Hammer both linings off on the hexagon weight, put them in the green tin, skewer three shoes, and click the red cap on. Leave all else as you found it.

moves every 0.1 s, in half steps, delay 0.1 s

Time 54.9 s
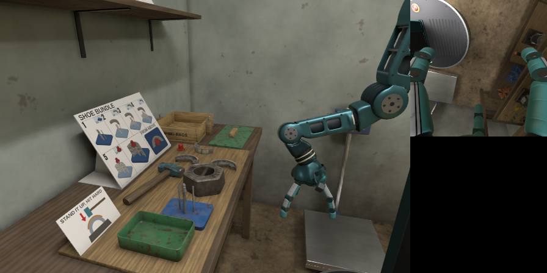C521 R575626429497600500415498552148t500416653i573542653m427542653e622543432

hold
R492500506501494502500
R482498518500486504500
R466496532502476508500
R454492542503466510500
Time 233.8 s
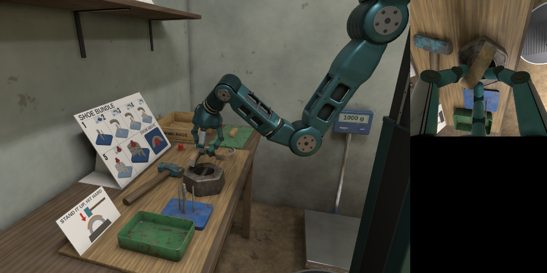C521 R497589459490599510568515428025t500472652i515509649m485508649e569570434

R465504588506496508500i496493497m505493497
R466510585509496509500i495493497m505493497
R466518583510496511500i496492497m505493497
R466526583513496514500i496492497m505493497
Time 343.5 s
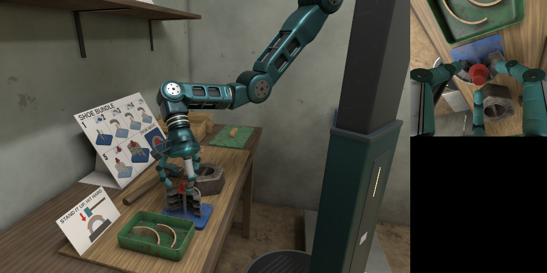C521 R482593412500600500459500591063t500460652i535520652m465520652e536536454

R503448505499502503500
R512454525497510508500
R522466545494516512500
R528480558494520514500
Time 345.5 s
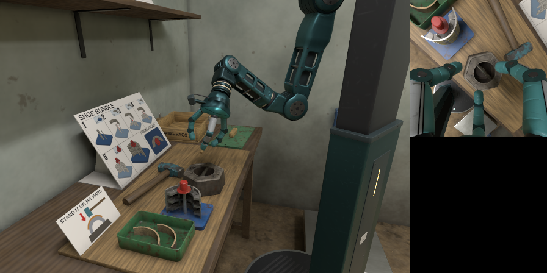C521 R497576445466594494498505600063t500460652i535520652m465520652e572556475

hold
hold
hold
hold
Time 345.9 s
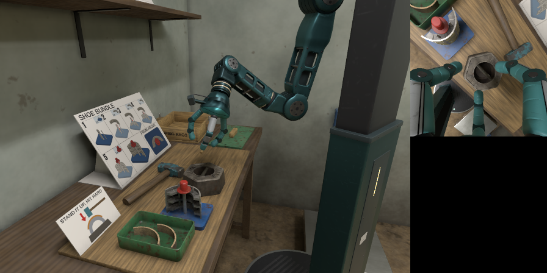C521 R497576445466594494498505600063t500460652i535520652m465520652e572556475

hold
hold
hold
hold
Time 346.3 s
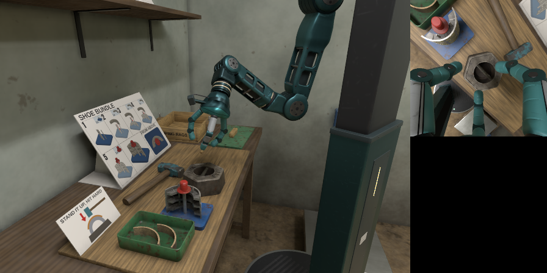C521 R497576445466594494498505600063t500460652i535520652m465520652e572556475

done
